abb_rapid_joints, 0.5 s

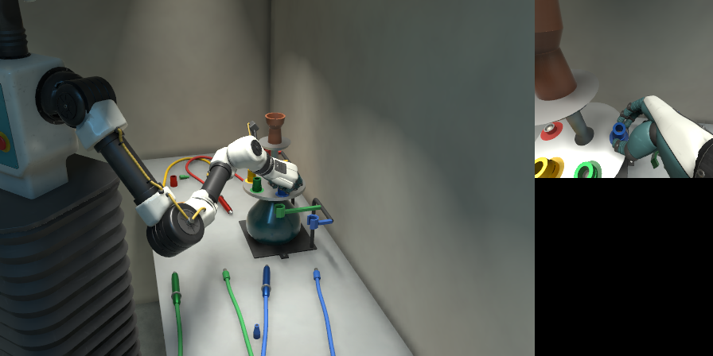R joints -6 41 113 10 -64 89, 471 -423 222, 46 28 -84, 52 -86 0, 28, tips 16 25 125, 25 68 126, 6 68 126, -10 43 57, -22 41 52. Torso joints 432. Base. Camera -749 -1050 922, 78 44 -44, 49 -87 1
MoveAbsJ [-6.2,40.8,113.2,10.4,-64.1,89.5], vmax, fine, tool0;
g_MoveTo 27.8;
Set_thumb [15.9,25.2,124.8];
Set_index [24.7,67.6,125.6];
Set_middle [6.1,68.3,125.6];
Set_ring [-10.4,43.1,57.1];
Set_little [-22.1,40.9,52.0];
Set_torso [431.7];
Set_base [0.0,0.0,0.0];

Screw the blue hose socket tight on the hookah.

MoveAbsJ [-8.4,61.2,105.2,59.7,-41.5,47.7], vmax, fine, tool0;
g_MoveTo 28.0;
Set_thumb [15.7,24.9,124.8];
Set_index [23.7,67.9,125.6];
Set_middle [6.2,68.0,125.7];
Set_ring [-9.9,40.8,64.6];
Set_little [-21.5,39.9,58.0];
Set_base [0.1,0.0,0.0];
